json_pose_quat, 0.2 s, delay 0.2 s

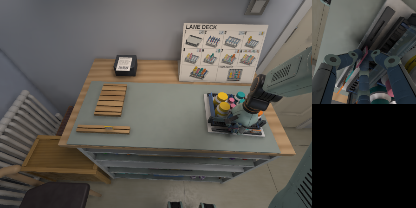R 371 -108 907, -3 2 -100, 100 -4 -3, 2, tips 0 -11 147, 7 4 147, -7 4 146. Base. Head 3 54. Camera 46 214 1512, 59 3 -81, 5 -100 0
{"arm": {"position": [0.371, -0.108, 0.907], "rotation": [0.017, -0.721, -0.693, 0.006], "gripper": 0.002, "thumb": [0.000, -0.011, 0.147], "index": [0.007, 0.004, 0.147], "middle": [-0.007, 0.004, 0.146]}, "base": [0.000, 0.000, 0.000], "head": [0.051, 0.944]}

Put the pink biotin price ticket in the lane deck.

{"arm": {"gripper": 0.021, "thumb": [0.000, -0.020, 0.146], "index": [0.016, 0.010, 0.147], "middle": [-0.016, 0.009, 0.146]}}
